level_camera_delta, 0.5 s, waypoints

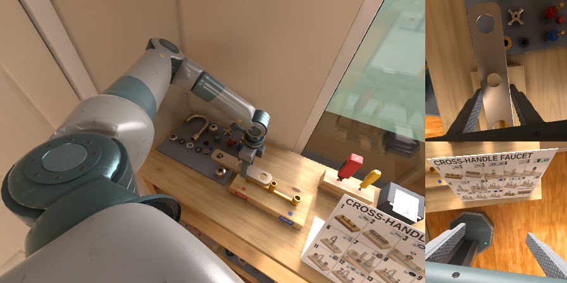R 449 399 -11, 0 100 0, 68 0 -73, 128. L 140 693 463, -1 100 0, 52 0 85, 56. Base. Head 47 48. Camera 819, 0 75 67, 100 0 0

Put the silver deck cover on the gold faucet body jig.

R499500500500500500500 L619486433500500499489 B500500500 E499500
